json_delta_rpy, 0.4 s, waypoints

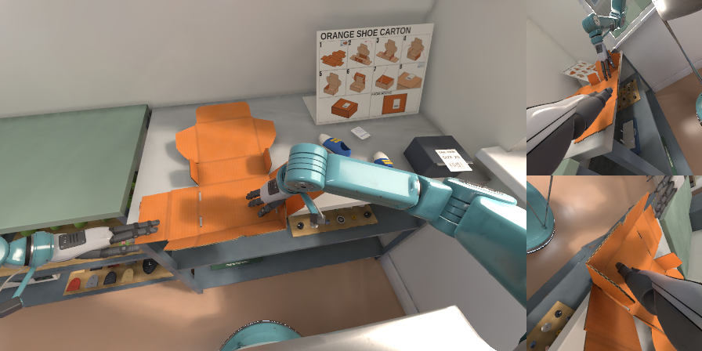R 447 -127 833, 29 -48 -83, 28 87 -40, 29, tips 56 104 74, 27 144 97, 4 153 102. L 386 293 799, 9 -19 -98, -38 90 -21, 28, tips 56 -104 75, 27 -143 96, 4 -149 107. Base. Head -10 52. Camera 150 -13 1331, 61 -11 -79, -17 -99 0

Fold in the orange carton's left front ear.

{"right": {"position": {"x": -1.4, "y": -6.5, "z": -9.5}, "rotation": {"roll": -4.1, "pitch": 1.5, "yaw": -0.5}, "grip": 0.15, "thumb": {"thumb_x": 0.0, "thumb_y": 0.2, "thumb_z": 0.0}, "index": {"index_x": 0.0, "index_y": -7.7, "index_z": 7.8}, "middle": {"middle_x": 7.8, "middle_y": -4.7, "middle_z": 4.9}}, "left": {"position": {"x": -5.3, "y": 1.9, "z": -3.5}, "rotation": {"roll": -0.4, "pitch": 0.3, "yaw": 0.7}, "grip": 0.30, "index": {"index_x": -0.1, "index_y": 0.0, "index_z": 0.0}, "middle": {"middle_x": 0.0, "middle_y": -4.5, "middle_z": -5.5}}, "base": {"forward": 0.0, "left": 0.1, "turn_left": 0.0}, "head": {"pan": 0.1, "tilt": 0.0}}
